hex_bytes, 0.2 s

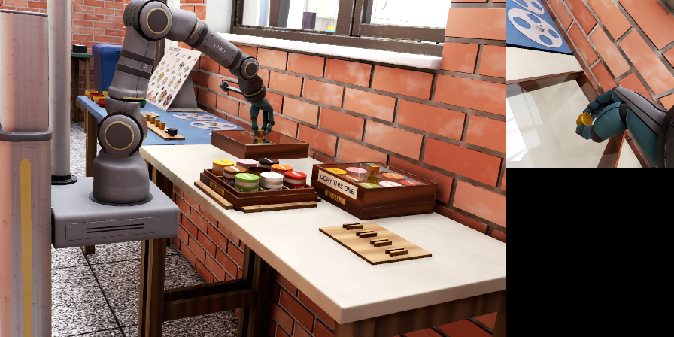R 47 282 1548, 0 100 0, 68 0 74, 17, tips 13 24 104, 18 55 105, 4 52 105. Base. Camera 1175, 2 25 97, 100 -9 0

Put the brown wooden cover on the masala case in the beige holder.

6F96EA6988037FD81CF9F800800800800800800800800800800800800
